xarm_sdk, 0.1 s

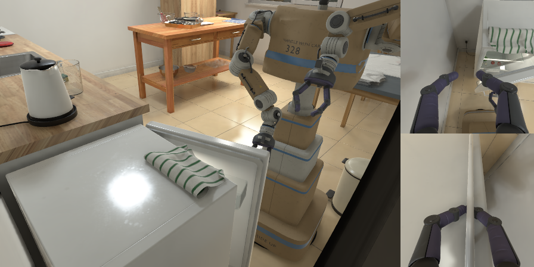R 469 4 731, 66 14 -74, -21 98 0, 0, tips 0 -9 142, 0 1 143. L 499 151 1052, 70 0 -71, 0 -100 0, 34, tips 0 25 146, 0 -25 147. Base. Camera 1314 352 1409, -68 -52 -51, -62 79 2
right.set_servo_cartesian([469.5, 3.7, 731.1, -179.8, 42.0, -167.9])
right.set_gripper_position(0)
right.move_thumb(0.0, -9.2, 141.8)
right.move_index(0.0, 1.0, 142.9)
left.set_servo_cartesian([499.1, 151.2, 1051.7, -179.9, -44.8, -0.3])
left.set_gripper_position(230)
left.move_thumb(0.0, 25.5, 146.0)
left.move_index(0.0, -25.2, 146.7)
base.move(0.0, 0.0, 0.0)

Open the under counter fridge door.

right.set_servo_cartesian([469.6, 3.4, 731.2, -179.9, 42.1, -167.9])
right.move_thumb(0.0, 3.2, 135.4)
right.move_index(0.0, -18.9, 129.5)
left.set_servo_cartesian([499.2, 150.8, 1051.7, -179.8, -44.8, -0.4])
left.set_gripper_position(231)
left.move_index(0.0, -26.0, 146.7)
base.move(-2.2, -0.9, -0.1)
